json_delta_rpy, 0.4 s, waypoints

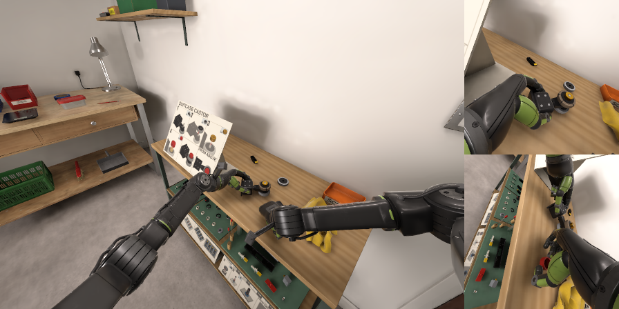R 492 -153 7, 10 -27 -96, 95 32 1, 26, tips 16 18 106, 16 75 108, 6 44 74, -10 40 66, -21 39 59. L 660 -84 40, -9 -81 -57, -99 12 -1, 45, tips 15 -17 124, 23 -77 126, 7 -78 125, -10 -43 56, -22 -41 51. Base. Camera 113 -4 575, 82 -2 -57, -3 -100 0

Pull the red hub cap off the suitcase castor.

{"right": {"position": {"x": -0.5, "y": 2.0, "z": -1.0}, "rotation": {"roll": 16.8, "pitch": 5.7, "yaw": 0.9}, "thumb": {"thumb_x": 0.0, "thumb_y": 0.1, "thumb_z": -0.1}, "index": {"index_x": -0.1, "index_y": -0.1, "index_z": 0.0}, "middle": {"middle_x": -0.2, "middle_y": 0.1, "middle_z": -0.2}, "ring": {"ring_x": 0.0, "ring_y": 0.1, "ring_z": 0.1}, "little": {"little_x": 0.3, "little_y": 0.0, "little_z": 0.0}}, "left": {"position": {"x": 0.0, "y": 0.1, "z": 0.5}, "rotation": {"roll": -0.1, "pitch": 0.0, "yaw": 0.0}, "grip": 0.31, "thumb": {"thumb_x": 9.0, "thumb_y": -51.0, "thumb_z": -23.0}, "index": {"index_x": -1.0, "index_y": 28.0, "index_z": -8.0}, "middle": {"middle_x": -2.0, "middle_y": 27.0, "middle_z": -9.0}, "ring": {"ring_x": -0.2, "ring_y": 0.2, "ring_z": 0.0}, "little": {"little_x": 0.4, "little_y": 0.0, "little_z": 0.1}}, "base": {"forward": 0.2, "left": 0.1, "turn_left": 0.0}}
